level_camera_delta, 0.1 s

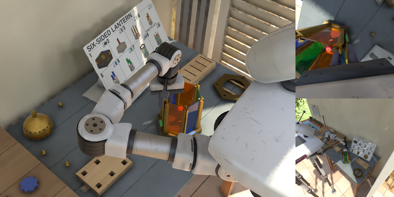R 70 988 922, 0 100 0, -99 0 -11, 21. Base. Camera 1123, 1 72 69, 100 -1 0

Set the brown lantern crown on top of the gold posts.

R500493500
